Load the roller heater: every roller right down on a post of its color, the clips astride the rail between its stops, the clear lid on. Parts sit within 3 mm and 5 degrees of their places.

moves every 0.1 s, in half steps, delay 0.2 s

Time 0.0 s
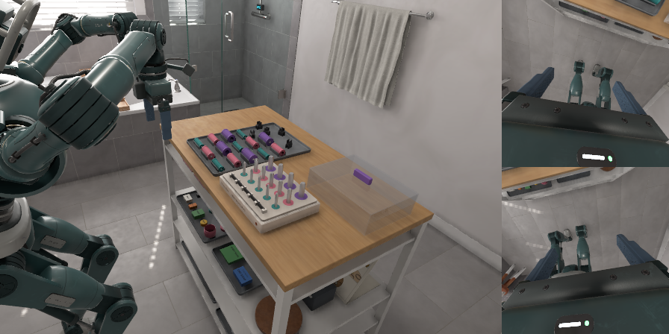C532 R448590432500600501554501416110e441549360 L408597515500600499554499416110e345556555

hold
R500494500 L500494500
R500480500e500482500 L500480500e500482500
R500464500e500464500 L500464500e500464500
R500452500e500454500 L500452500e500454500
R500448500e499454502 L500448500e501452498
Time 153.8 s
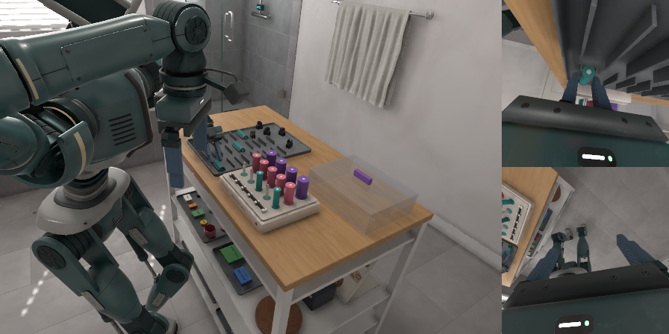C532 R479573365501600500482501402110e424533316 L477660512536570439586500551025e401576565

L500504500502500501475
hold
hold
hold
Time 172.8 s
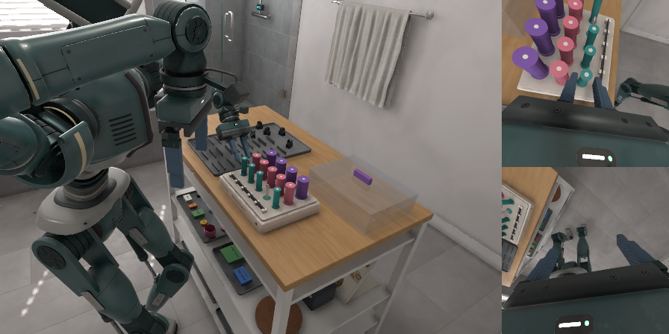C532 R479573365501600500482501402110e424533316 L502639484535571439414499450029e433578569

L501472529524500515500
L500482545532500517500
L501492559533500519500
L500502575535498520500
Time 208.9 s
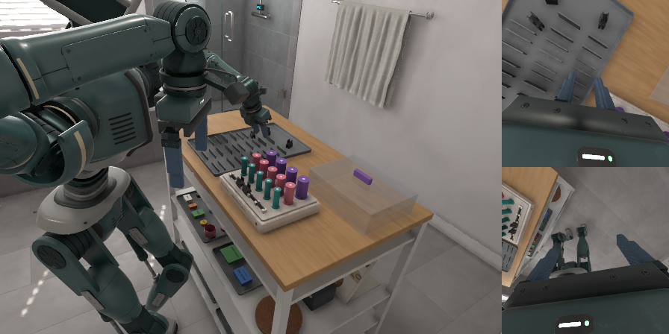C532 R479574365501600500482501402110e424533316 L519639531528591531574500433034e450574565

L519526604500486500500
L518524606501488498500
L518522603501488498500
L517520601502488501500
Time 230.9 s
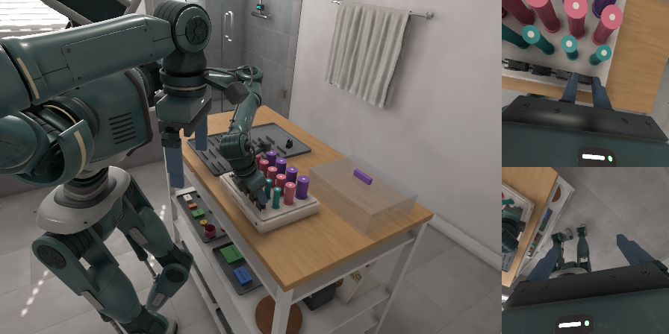C532 R479573365501600500482500402110e424532316 L515645437536591521551500414026e503578498

L507450526502506501500
L513458546502510501508e491466556
L523468573500516500500e481472587
L526476590500524500500e468478607
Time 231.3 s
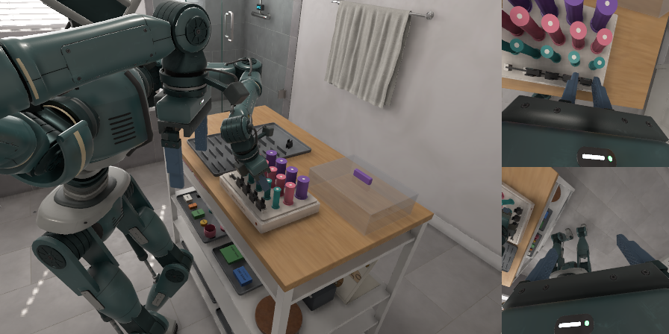C532 R479574365501600500482501402110e424532316 L517635441536591520548501412026e502573502

L529482601500528500500
L531488602502530501500
L531494602502532501500
L529500601500532500500
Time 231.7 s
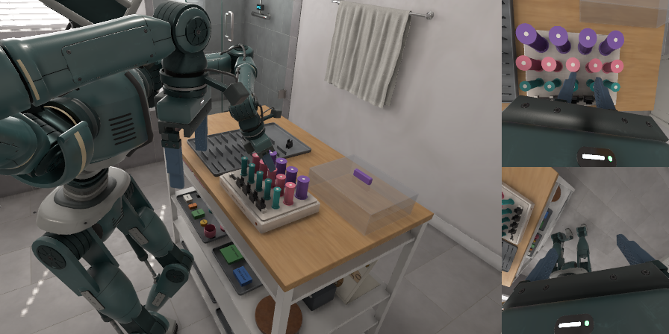C532 R479574365501600501482501402110e424533316 L523629461540591513531500405034e496568524

L529504604500532500500
L529510601502532501500e417506580
L530514599502532501500e422508564
L531516602500532500500
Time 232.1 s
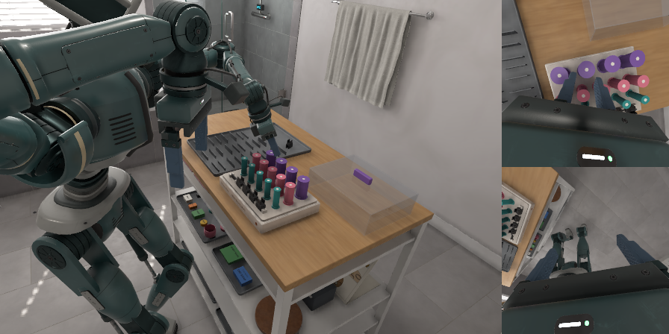C532 R479574365501600500482501402110e424533316 L530630485542591502505500400034e475570551

L528522602500532500500
L529526601502532501500
L532526600503532499500
L530530599500532500500
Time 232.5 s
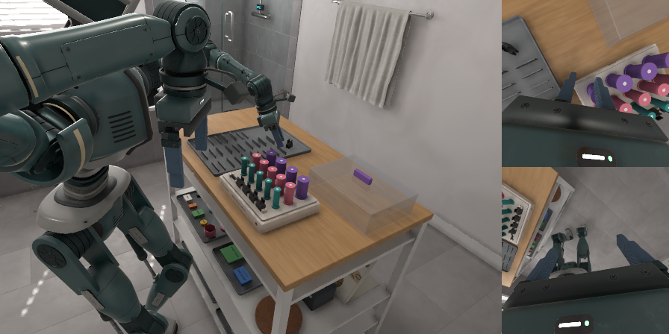C532 R479574365501600500482501402110e424532316 L535634505541591493484499401034e462572560

L529534601500534500500
L529534601502534501500
L529534601502532501500
L530534599500530500500
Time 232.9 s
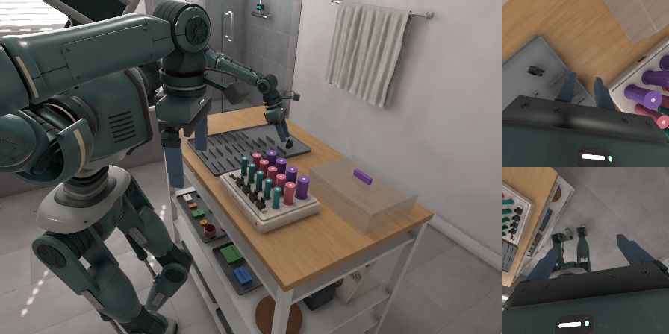C532 R479573365501600500482501402110e424532316 L542640526539591483461499408034e454574564

L527532592501528498500
L524526581501522498500
L518520558500514500500
L511516535502510501500
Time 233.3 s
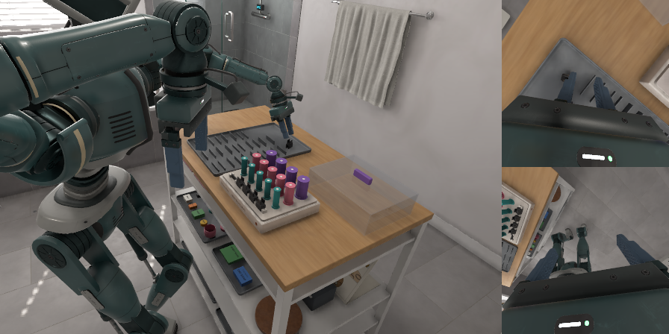C532 R479573365501600500482501402110e424532316 L549648549534590475442500419034e458576562

L505510518
hold
hold
hold
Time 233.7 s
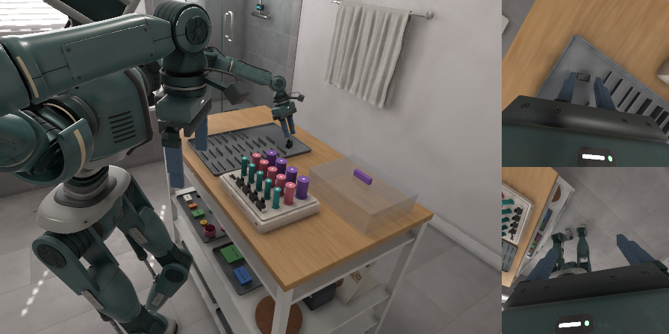C532 R479573365501600500482501402110e424532316 L551650554533591474438500422034e461578560

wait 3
Re501510503 L501510498498498499500e497514501
L504522498498498499494
L504528498
L501528498
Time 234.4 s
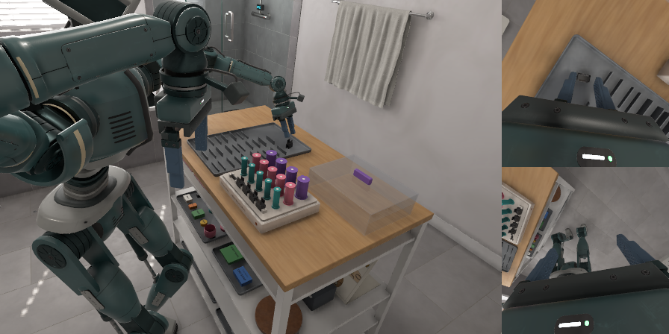C532 R479574365501600500482501402110e424533316 L551652554534591474439500421034e461580560

L498522499
L500514500
hold
hold
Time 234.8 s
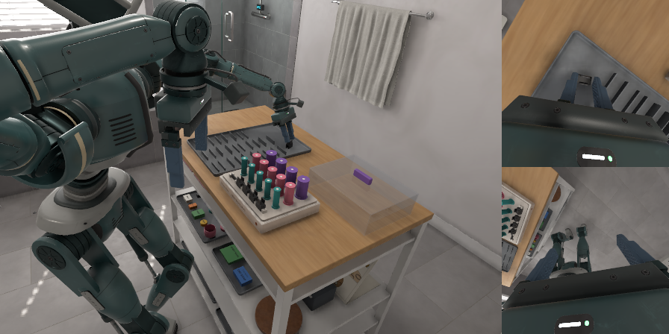C532 R479573365501600500482501402110e424533316 L551656553534590474439500421028e462581560

hold
L500500500500498500472
hold
hold
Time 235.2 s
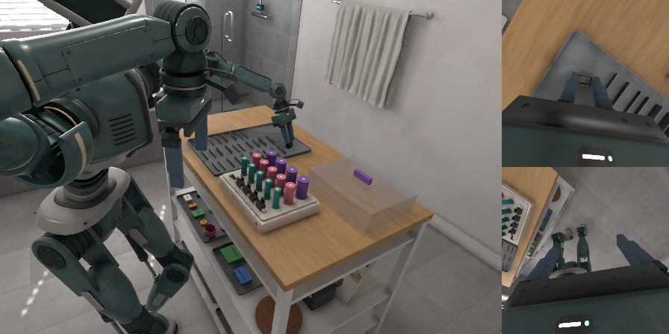C532 R479574365501600500482501402110e424533316 L551657553534590474439500421028e463581560

hold
hold
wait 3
L500486500
L500470500
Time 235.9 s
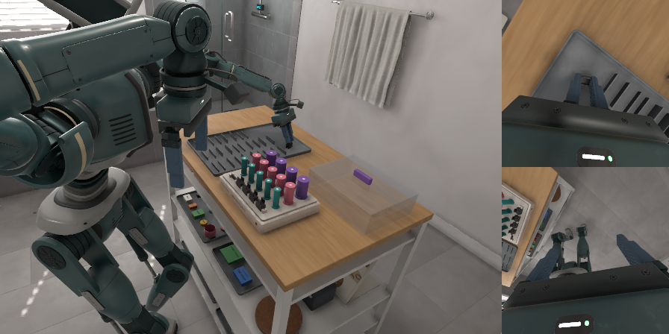C532 R479573365501600500482501402110e424533316 L551657553534590474440500420017e462581560

L498454499500502500500
L490446496500504500500
L474444488500512500500
L454444478500522500500
